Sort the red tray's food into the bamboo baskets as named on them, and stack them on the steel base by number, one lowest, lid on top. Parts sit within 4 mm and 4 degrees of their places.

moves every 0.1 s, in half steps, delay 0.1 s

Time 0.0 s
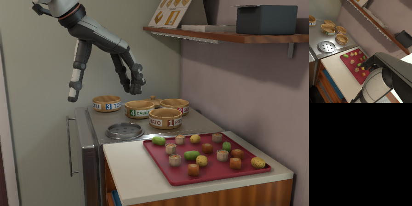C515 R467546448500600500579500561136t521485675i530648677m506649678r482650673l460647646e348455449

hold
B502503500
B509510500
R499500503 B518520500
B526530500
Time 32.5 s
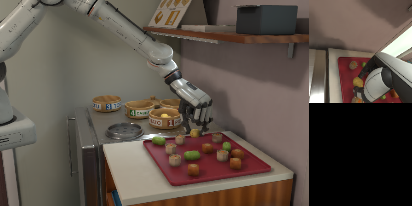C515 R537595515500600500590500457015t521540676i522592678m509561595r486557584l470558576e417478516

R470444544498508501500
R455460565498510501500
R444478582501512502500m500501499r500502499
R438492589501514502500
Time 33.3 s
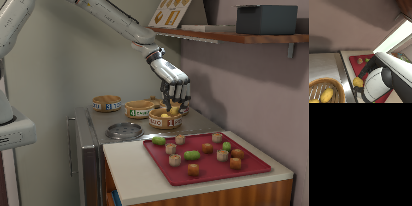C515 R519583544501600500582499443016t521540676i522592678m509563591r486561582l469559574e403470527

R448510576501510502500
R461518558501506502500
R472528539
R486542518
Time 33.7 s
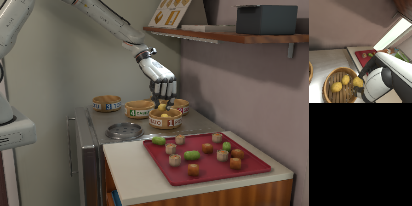C515 R508585560501600500578499437016t521540676i522592678m509563591r486561582l469559574e400470534

R493548505501500502500
R497544499
R499536498t501504499i500496499
R500524500t500501500i500499500
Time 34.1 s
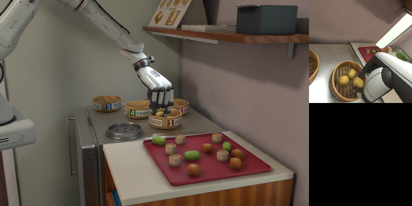C515 R507595562500600500578500437016t521540676i522592678m509563591r486561582l469559574e404473537

R500516500t500499500i500501500
R499506498t500499500i500501500
Rt500498500i500502500
R497498499t500498500
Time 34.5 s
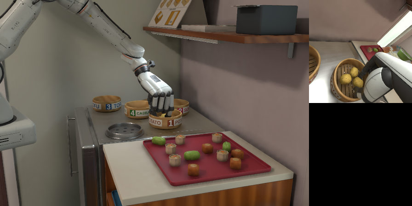C515 R507599562500600500578500437018t521539676i522593678m509563591r486561582l469559574e406475538

hold
hold
Rt500499500
R497496499
R497482499t500499500
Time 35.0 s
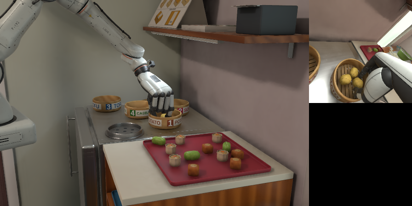C515 R507599562500600500578500437020t521538676i522595678m509563591r486561582l469559574e405475538

R499466498t500497500i500502500
R502452495t500496500i500505500m500498504r500497504l501498503
R505452485m500500508r500498506l501497505
R511462463500498500500m499500509r500499506l501496505
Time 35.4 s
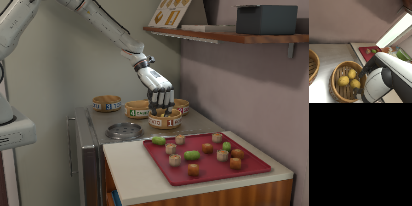C515 R507593562500600500578500437023t521535676i522597678m509562592r486560582l470558574e403472537

R519474439499494498500m499500509r500500505l500499506
R525486417499492496500m500500503r500501504l500500505
R530492407499490496500m500500503r500500503l500501504
R530496402499488496500m500500503r500500503
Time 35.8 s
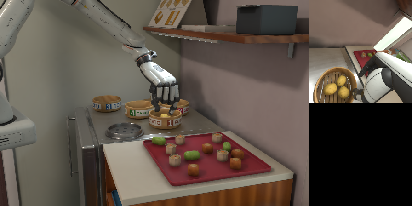C515 R511587550501600499580499440026t521533676i522600678m509562602r486558590l470555582e401469530

R531498404498488494500m500500503
R530502407498490494500m500500502r500499502
R529504409496490495500l501500501
R523508422496492495500
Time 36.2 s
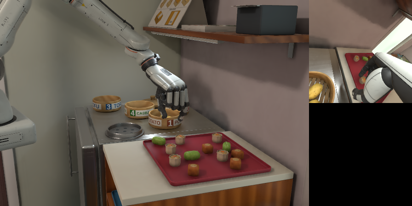C515 R518588529503600498585496448026t521533676i522600678m509562605r486558593l470556584e402468522

R517514440499494496500
R511518461499496496500
R505518479
R501510491
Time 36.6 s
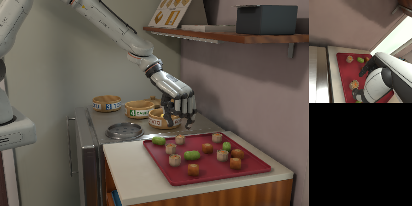C515 R523591515505600497588494453026t521533676i522600678m509561605r486558594l470556585e405469517

R499502498
hold
hold
R497516499
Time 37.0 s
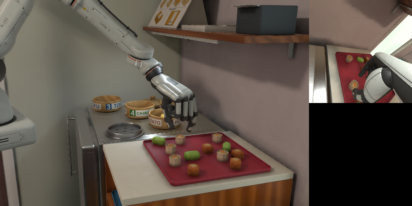C515 R523592514506600497588493453026t521533676i522600678m509561605r486558594l470556585e406469517

R499534498
R500540500
R500530500t500501501i499497500
R497518499t500504501i499495500
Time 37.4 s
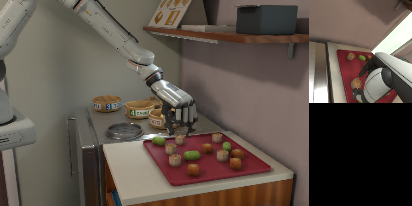C515 R524598514506600497588493453026t521533676i522600678m509561605r486558594l470556585e409472517

R497508499t500504500i499494500
Rt500506500i500494500
Rt500505500i500493500
Rt500504500i501493500
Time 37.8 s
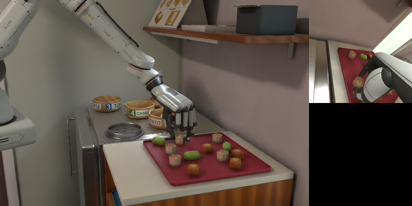C515 R524601514506600497588493452019t521537677i521595678m509561605r486558594l470556585e411473517

Rt500501500i500496500
Rt500504499i500495499m500500499r500500499l500500499
Rt501507498i501493498m500500496r500500496l500500496
R498496501m500499495
